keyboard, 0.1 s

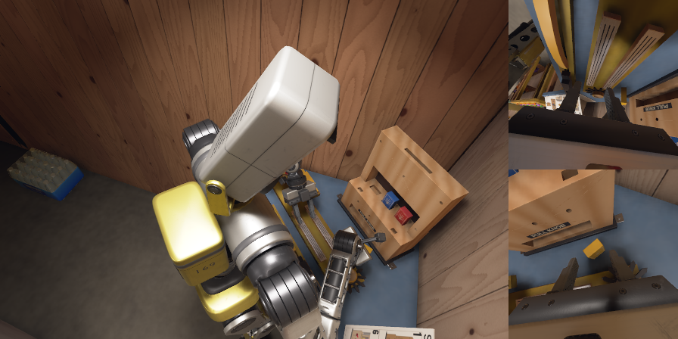R 355 946 393, 50 82 27, 37 8 -93, 58. L 177 934 505, 26 77 -59, 91 0 40, 44. Base. Camera 1018, -1 79 61, 100 1 0

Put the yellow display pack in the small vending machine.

R> d1 i1 q3 l3
